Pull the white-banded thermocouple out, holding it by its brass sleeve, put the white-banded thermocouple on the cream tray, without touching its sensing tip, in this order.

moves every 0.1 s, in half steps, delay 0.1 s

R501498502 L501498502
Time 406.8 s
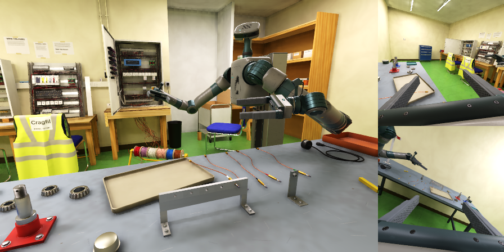C513 R452524576523510403409468475128e509552670 L550523435402507517515475596128e678547475

R501494502 L501494502
R503486501e499488498 L501486502e499488498
R503472501e500474500 L503472501e500474500
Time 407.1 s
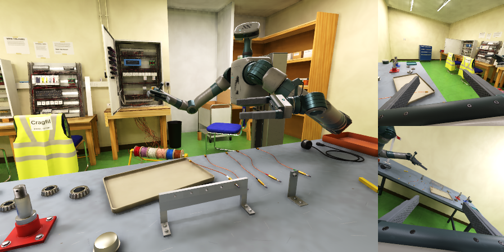C513 R452523576523510403409468475128e509551670 L550523435402507517515475596128e678547474

R503458501e500458500 L504458503e500460500
R502446503e498450501 L504446503e501450497
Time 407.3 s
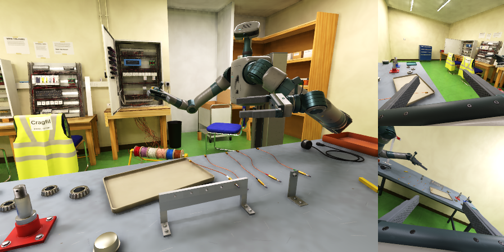C513 R452521576523510403409468475128e509548671 L550521435402507517515475596128e678543474

R502436503e496446500 L501436502e502444495
R501438502e497446499 L501438502e502444495
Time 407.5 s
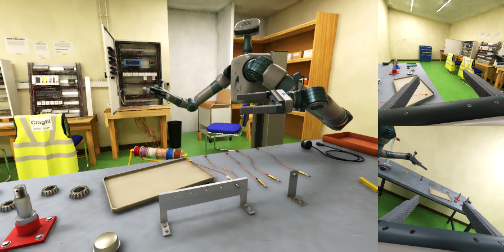C513 R452516576523510403409468475128e509543671 L550516435402507517515475596128e679539474

R503444501e499448498 L501444502e501446497
R503448501e499450498 L503448501e500448500
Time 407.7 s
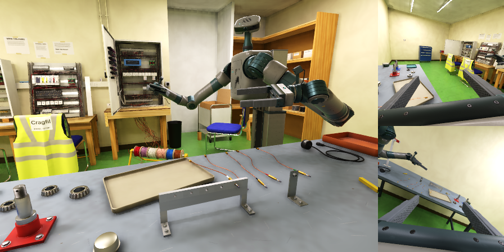C513 R452511576523510403409468475128e508538671 L550510435402507517515475596128e679534474

R503448501e500450500 L503448501e500450500
R501448502e500450500 L503448501e500450500
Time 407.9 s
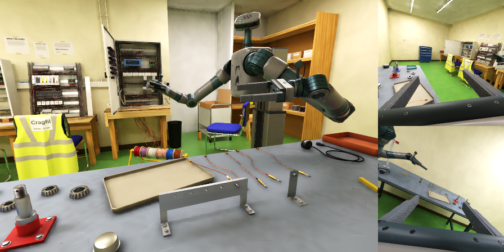C513 R452507576523510403409468475128e508534671 L550506435402507517515475596128e679529474

R501448502e500450500 L501448502e500450500
R502448503e500450500 L501448502e499450498
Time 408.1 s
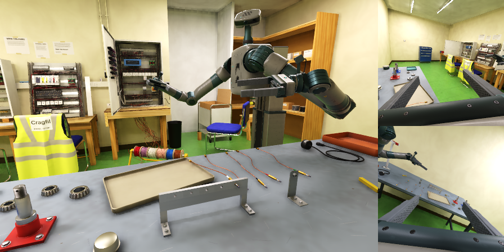C513 R452502576523510403409468475128e508530671 L550502435402507517515475596128e679525474

R504448503e500450500 L502448503e499450498
R504448503e500450500 L504448503e500450500
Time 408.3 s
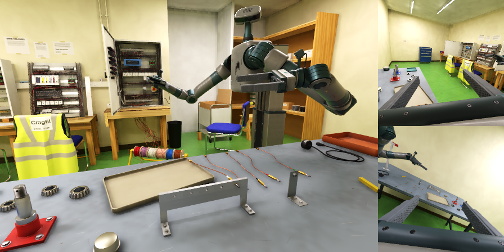C513 R452498576523510403409468475128e508525671 L550497435402507517515475596128e679521474

R503450501e501450497 L504450503e498452501
R501448502e499448498 L503448501e498450501
